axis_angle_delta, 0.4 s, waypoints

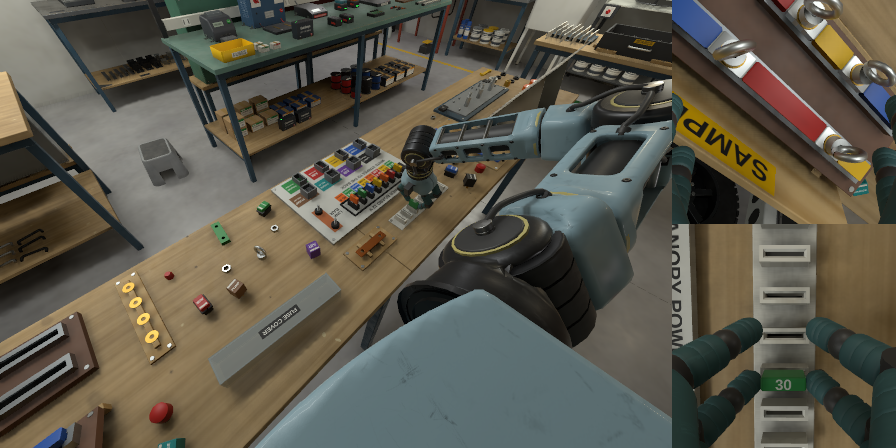R 309 -590 929, 0 -38 -93, -100 0 0, 24, tips 19 -20 131, 19 20 131, -19 21 131, -19 -22 131. L 336 397 1083, 0 0 -100, 68 -73 0, 112, tips 19 66 131, 19 -66 131, -19 -66 131, -19 66 131. Base. Head -45 51. Camera 106 -54 1447, 45 -44 -78, -70 -71 0

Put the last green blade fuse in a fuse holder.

right position: 0.8 -0.7 4.5; gripper: 0.1; thumb: 0.0 0.7 -0.3; index: 0.0 -1.0 -0.3; middle: 0.0 -1.1 -0.4; ring: 0.0 1.2 -0.4
left position: 0.0 0.0 0.0; ring: 0.0 0.0 0.0
